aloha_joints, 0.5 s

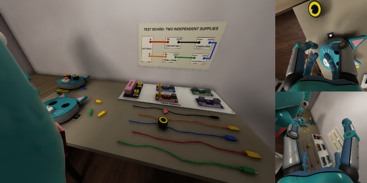R joints 37 57 -3 139 117 -53 83, 288 -111 454, 1 98 -18, 99 -3 -11, 126, tips 0 -73 123, 72 0 123, 0 72 123, -72 0 123. L joints 20 131 -101 129 -90 15 62, 28 579 90, -7 2 -100, 46 89 -2, 29, tips 0 23 120, 20 0 119, 0 -19 119, -21 0 119. Torso joints 542. Base. Head 46 31. Camera 138 65 309, 60 61 -52, 72 -70 0
[0.355, 2.282, -1.762, 2.249, -1.579, 0.258, 1.080, 0.23, 0.000, 0.023, 0.120, 0.020, 0.000, 0.119, 0.000, -0.019, 0.119, -0.021, 0.000, 0.119, 0.639, 0.989, -0.059, 2.423, 2.047, -0.920, 1.441, 1.00, 0.000, -0.073, 0.123, 0.072, 0.000, 0.123, 0.000, 0.072, 0.123, -0.072, 0.000, 0.123, 0.542, 0.000, 0.000, 0.000, 0.799, 0.546]

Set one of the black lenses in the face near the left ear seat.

[0.510, 2.310, -1.998, 2.139, -1.806, 0.182, 1.614, 0.39, 0.000, 0.031, 0.123, 0.031, 0.000, 0.123, 0.000, -0.031, 0.123, -0.031, 0.000, 0.123, 0.637, 0.989, -0.059, 2.424, 2.047, -0.920, 1.441, 1.00, 0.000, -0.073, 0.123, 0.072, 0.000, 0.123, 0.000, 0.072, 0.123, -0.072, 0.000, 0.123, 0.542, 0.000, 0.000, 0.000, 0.801, 0.546]
